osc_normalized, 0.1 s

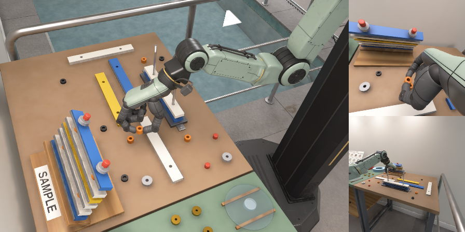R 649 121 71, 9 36 -93, 97 -22 1, 6, tips 22 37 129, 24 71 131, 8 53 80, -13 50 71. Base. Camera 733 692 812, -20 -63 -75, -98 20 9

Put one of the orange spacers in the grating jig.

[-0.092, -0.072, 0.112, 0.000, 0.003, 0.049, 1.00, -0.001, 0.010, -0.008, -0.003, -0.011, -0.005, 0.000, -0.001, -0.009, 0.000, 0.000, -0.009, 0.000, 0.000, 0.000]
